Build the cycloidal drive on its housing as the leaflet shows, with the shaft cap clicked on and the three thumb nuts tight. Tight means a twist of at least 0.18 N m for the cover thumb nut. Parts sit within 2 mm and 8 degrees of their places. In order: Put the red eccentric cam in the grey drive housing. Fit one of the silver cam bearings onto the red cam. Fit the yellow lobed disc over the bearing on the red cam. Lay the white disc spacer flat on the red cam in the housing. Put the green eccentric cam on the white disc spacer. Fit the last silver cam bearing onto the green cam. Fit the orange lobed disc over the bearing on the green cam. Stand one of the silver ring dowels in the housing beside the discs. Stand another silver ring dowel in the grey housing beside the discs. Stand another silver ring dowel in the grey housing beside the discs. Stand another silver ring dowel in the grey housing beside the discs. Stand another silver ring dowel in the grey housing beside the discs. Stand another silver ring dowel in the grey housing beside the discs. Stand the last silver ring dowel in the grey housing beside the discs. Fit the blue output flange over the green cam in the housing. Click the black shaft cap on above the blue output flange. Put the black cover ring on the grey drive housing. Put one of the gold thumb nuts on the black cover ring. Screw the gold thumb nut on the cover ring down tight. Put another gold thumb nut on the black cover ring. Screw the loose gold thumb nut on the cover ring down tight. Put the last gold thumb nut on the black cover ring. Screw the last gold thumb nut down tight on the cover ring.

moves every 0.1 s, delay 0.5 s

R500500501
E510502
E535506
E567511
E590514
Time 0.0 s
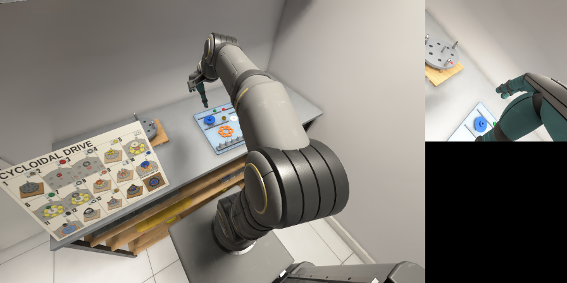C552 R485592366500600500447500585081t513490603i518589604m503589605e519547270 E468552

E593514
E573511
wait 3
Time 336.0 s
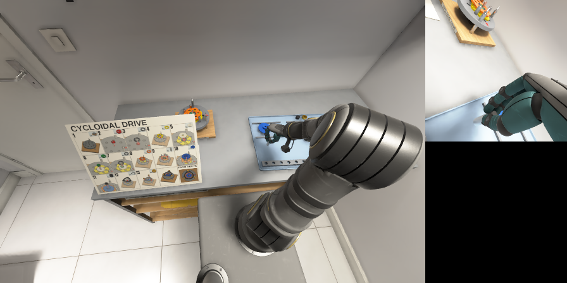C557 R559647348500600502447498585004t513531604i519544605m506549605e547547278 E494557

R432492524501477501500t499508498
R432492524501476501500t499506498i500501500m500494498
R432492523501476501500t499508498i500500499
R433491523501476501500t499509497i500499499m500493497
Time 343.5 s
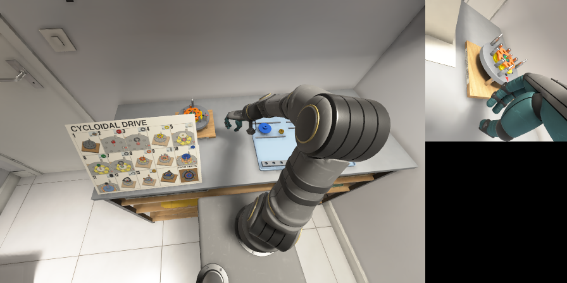C557 R526644360499600503421498562019t513523604i520555605m506555605e546549286 E494557

R569507480499525499500
R569507480499526500500
R569507480499526500500
R569507480499526500500
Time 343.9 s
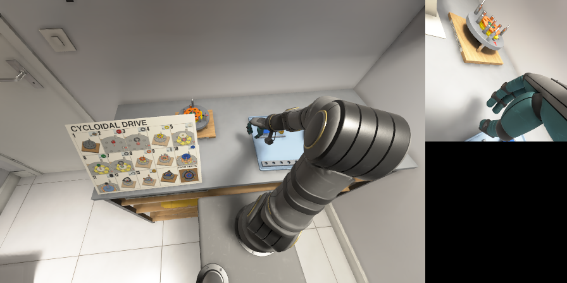C557 R548647353499600502442498581019t513523604i520555605m506555605e546547280 E494557

R569508479499526500500
R568508480499525500500
R564507481499524500500
R558506483499522499500
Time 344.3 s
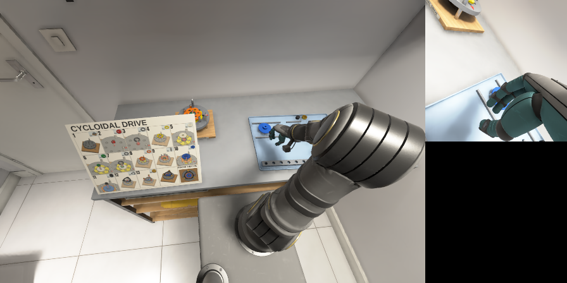C557 R570649347500600501468499595019t513523604i520555605m506555605e549547278 E494557

R549505485499519499500
R540504488499515499500
R529503492499511500500
R520501495500507500500
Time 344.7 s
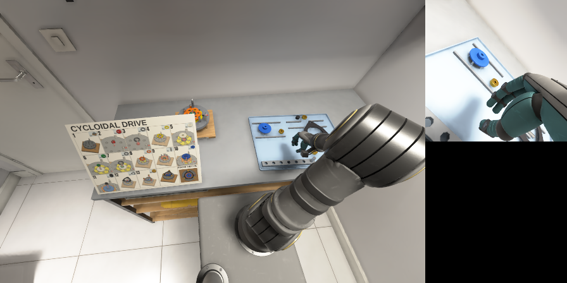C557 R592651340499600501495499600019t513523604i520555605m506555605e554548279 E494557

R511501497500504500500
hold
hold
hold
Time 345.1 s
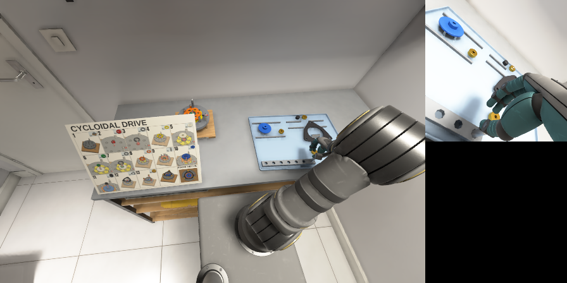C557 R608653335500600500516500599019t513523604i520555605m506555605e560550280 E494557

hold
hold
hold
R499500501
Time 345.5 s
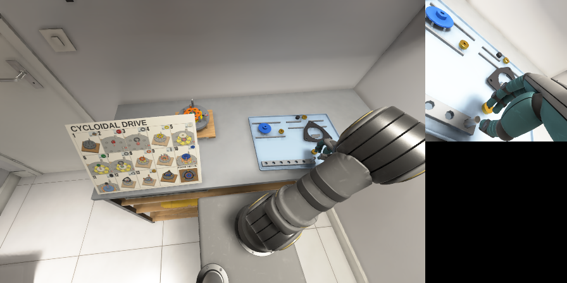C557 R612654334500600500521500598019t513523604i520555605m506555605e562551280 E494557

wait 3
R499504501500501500500
R499509500500502500500
R499515500500503499500
R499518499
R499517500
R499515500
R500511500
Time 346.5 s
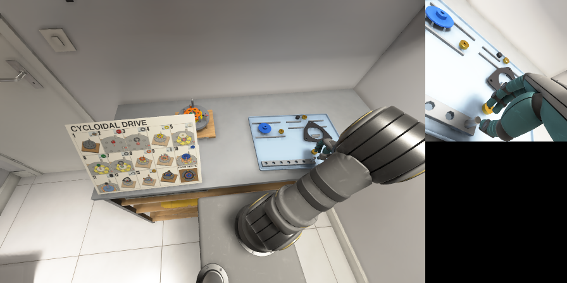C557 R612654334500600500521500598019t513523604i520555605m506555605e562551280 E494557

R500508500
hold
hold
hold
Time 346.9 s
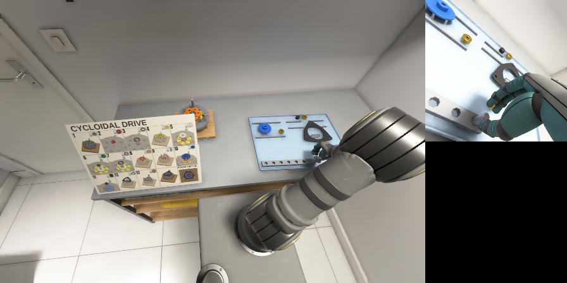C557 R611659334501600500524500597019t513523604i520555605m506555605e564553281 E494557

R500500501
hold
hold
Rt500505500i500495500m500495500
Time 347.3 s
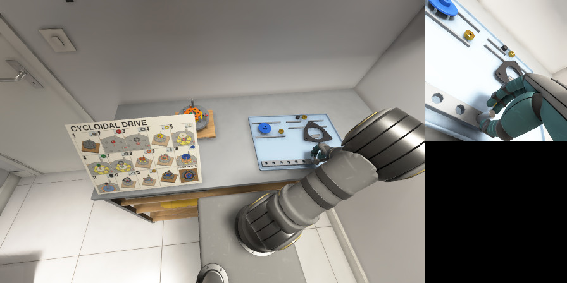C557 R612662334501600500524500597019t513523604i520555605m506555605e566554282 E494557

hold
Ri500495500m500495500
Rt500504500i500495500m500494500
Rt500504500i500495500m500495500
Rt499500500i500495500m499499500
Ri500494500
Rt500505498i500498499m499496498
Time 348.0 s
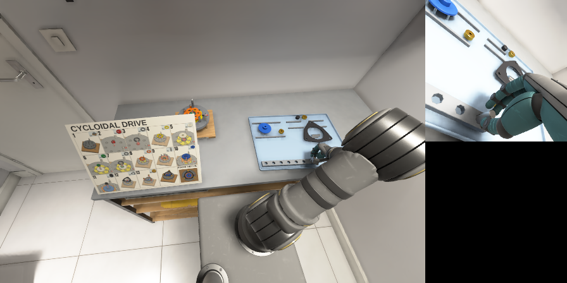C557 R612662334501600500524500597011t513527604i520551605m506551605e567554282 E494557

R500499500t501510497i499498498m500494498
R500498500t501510497i499498498
R500495500t501510498i499497498m500494498
R500491501
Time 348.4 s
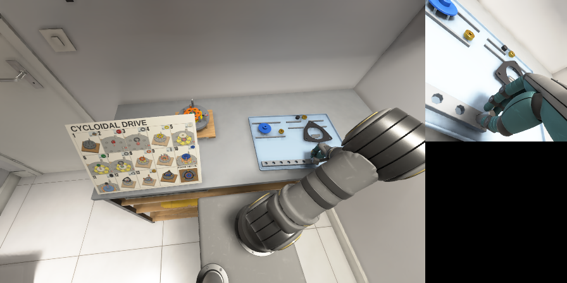C557 R612662334501600500524500597007t513528605i520546606m505548606e567554282 E494557

R500487501
R500483501i499495498
R500481500
R498479501t500509497
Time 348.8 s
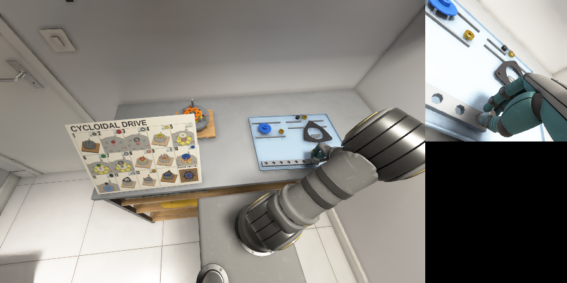C557 R612662334501600500524500597005t513529604i520546606m505547606e566554282 E494557

R489481505500498501500
R475484513500495501500
R460488521500492500500
R448490527501490500500
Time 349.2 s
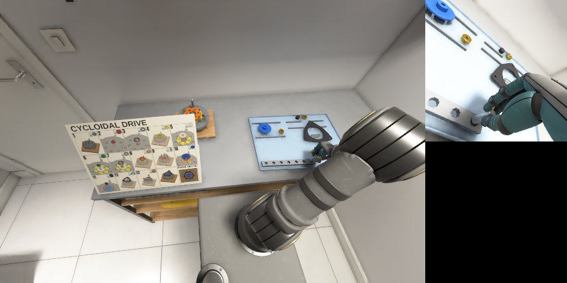C557 R612658334501600500524500597004t513530605i521546606m505547606e564552281 E494557

R440492530501489500500
R437493531501488500500t500511496m500493497
R436493531501488500500t500512496i498495498
R437493531501487500500
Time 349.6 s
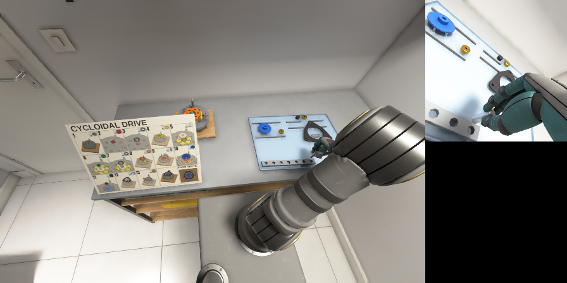C557 R607652336500600500521500598004t513530605i521545605m505547606e559550279 E494557

R437492531501487500500
R437492531501487500500
R437492532501488500500
R437492532501488500500
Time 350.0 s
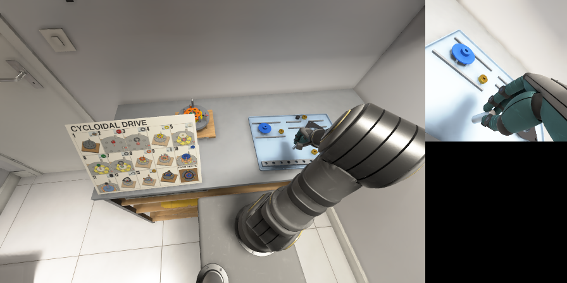C557 R589649345501600501509499600004t513530605i521545605m506547606e552548278 E494557

R437492532501488501500
R437492532501487501500
R436492532501487501500
R437492532501487500500
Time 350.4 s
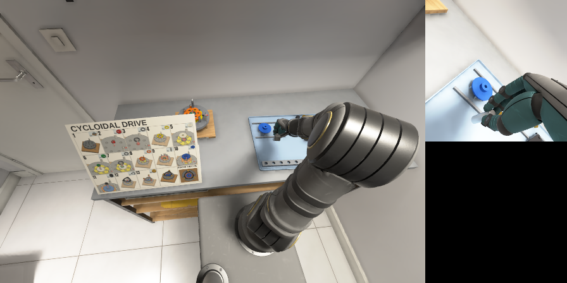C557 R568647355501600502495498600004t513530605i520546605m506547606e547547278 E494557

R437492532501488500500
R437491532501488500500
R437491532501488500500
R436491531501488501500
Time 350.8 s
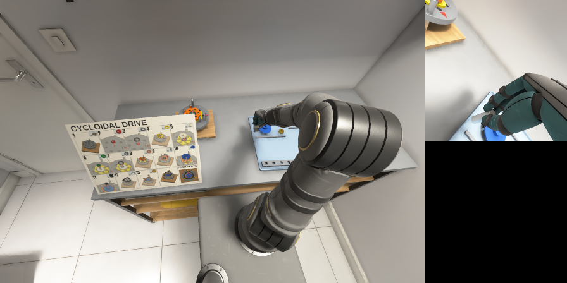C557 R548644366500600503481497598004t513530605i520546605m506547606e544547281 E494557

R436492531501488501500
R437492531501488501500
R439492531501488500500
R442493529502488500500
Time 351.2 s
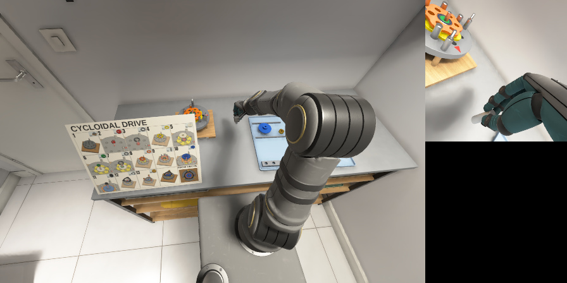C557 R528642376500600503468497595004t513530605i520546605m506547606e542549287 E494557

R449493526502490500500
R457495521501491501500
R467495516501493501500
R476497512
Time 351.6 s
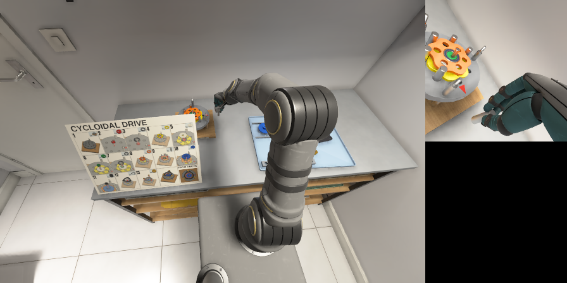C557 R507640386499600504455496589004t513530605i520546605m506547606e536552295 E494557

R485497508501497500500
hold
hold
hold
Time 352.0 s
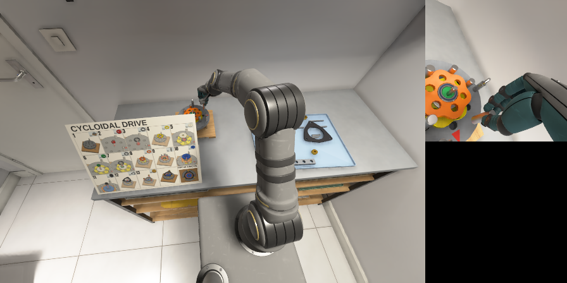C557 R491638394499600505445495583004t513530605i520546605m506547606e529558303 E494557

hold
hold
hold
hold
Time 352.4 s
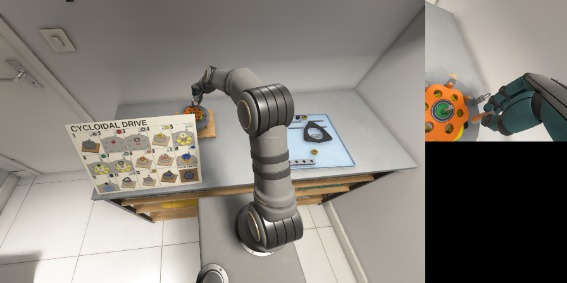C557 R486637397499600505442495581004t513530605i520546605m506547606e527560306 E494557

R502499499m499492496
hold
hold
R501500500
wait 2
R500501501
R499503501501500498500
R499505501501500497500
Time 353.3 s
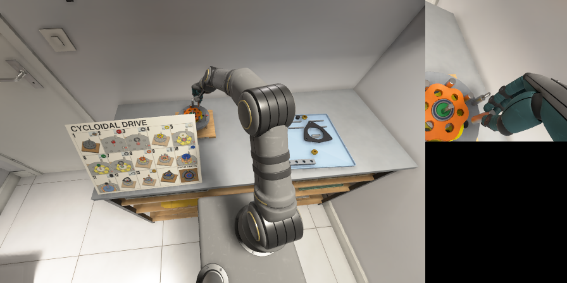C557 R486637397499600505442495581004t513530605i520546605m506547606e527560306 E494557

R499506501501500497500
R499507501501500498500
R499507500501500498500
R500507500
R500507499
R501507500
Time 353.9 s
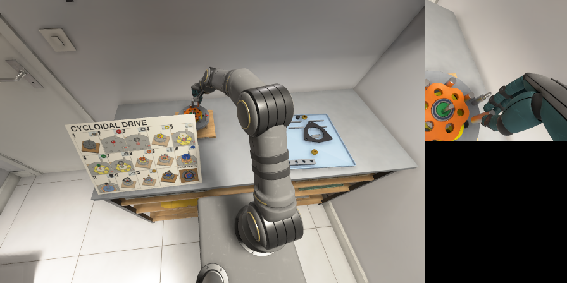C557 R485638397500600506442495581004t513530605i520546605m506547606e526561306 E494557

R501507500
R501507500
R501507500
R500507500
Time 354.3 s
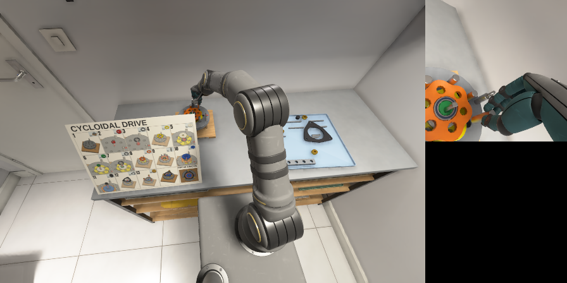C557 R485640397503600507442496581004t513530605i520546605m506547606e525561307 E494557

R500507500
R500507500
R500507500
R501506500
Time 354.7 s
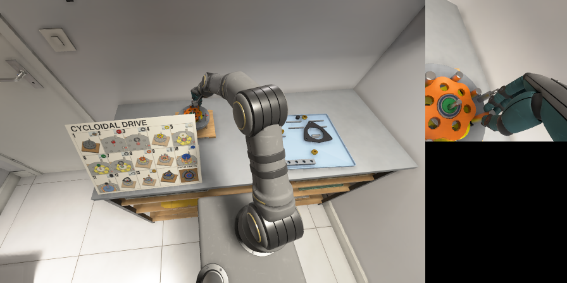C557 R485643397503600507442496581004t513530605i520546605m506547606e525562308 E494557

R501504500
R501502500
hold
hold
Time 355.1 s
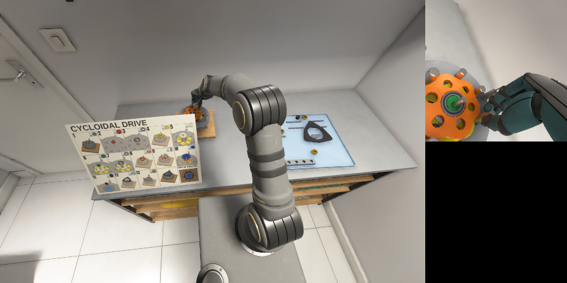C557 R485645397503600507442496581004t513530605i520546605m506547606e525563308 E494557

hold
Rt500508498i499497499m499494497
Rt500502499i500499499m500498499
Rt500499500i500501500m500501500
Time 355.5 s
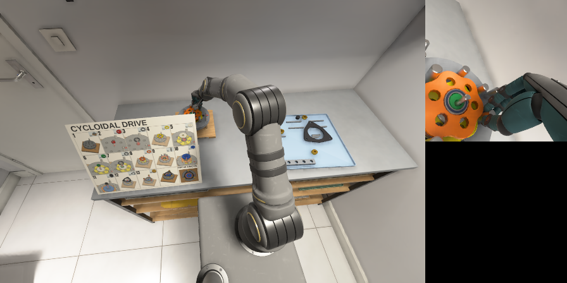C557 R485647397503600507442496581004t513530605i520546605m506547606e525563309 E494557

Rt500499500i500501500m500502500
Rt500499500i500502500m500502500
Rt500498500i500503500m500503500
Rt500494500i500508500m500508500
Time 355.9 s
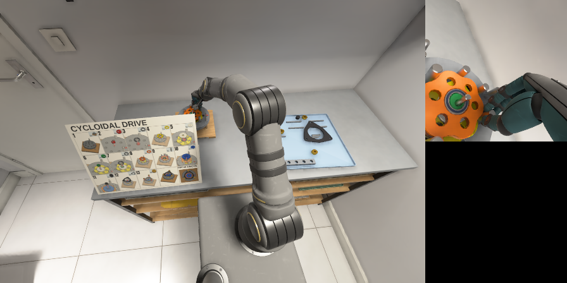C557 R485647397503600507442496581004t513530605i520546605m506547606e525563309 E494557

Ri500508500m500507499
Rt500497500i500505500m499504499
hold
R500499500
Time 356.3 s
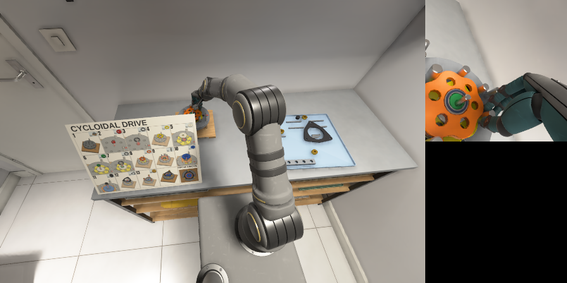C557 R485647397503600507442496581008t513528605i520547605m506549606e525563309 E494557

R500494500
R502487500
R505477501499499501500
R510472501497498501500
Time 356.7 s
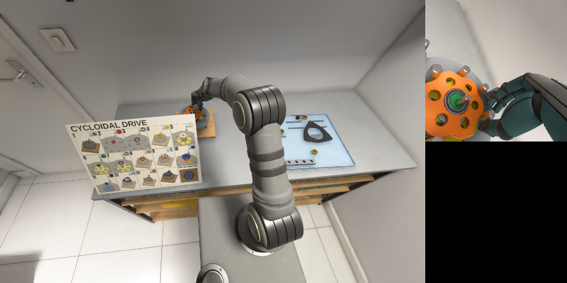C557 R485647397503600507442496581020t513523605i520555605m506556605e525563309 E494557

R516474502496496502500
R520481503494495502500
R519488503495495502500
R514493502496496502500
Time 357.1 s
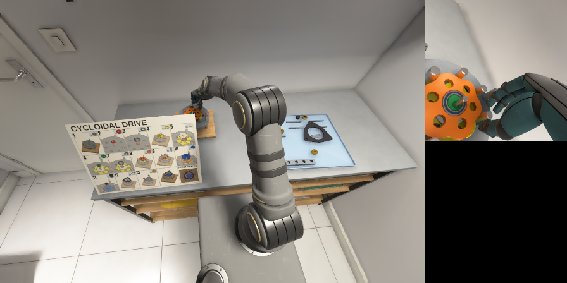C557 R485645397503600507442496581020t513523605i520555605m505556605e525563309 E494557

R508497501
hold
hold
hold
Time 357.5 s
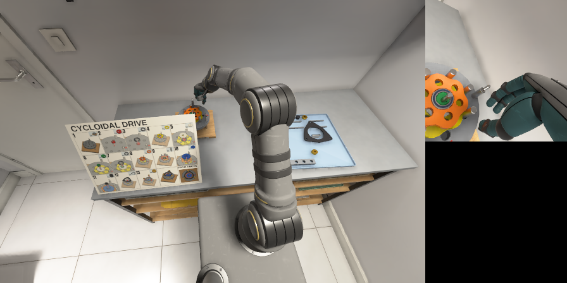C557 R490637397501600503439498579020t513523605i520555605m505556605e528561307 E494557

hold
Rt499496500i499506501m500496497
Rt499486501i497517502m499486487
Rt499474500i495527500m499481472
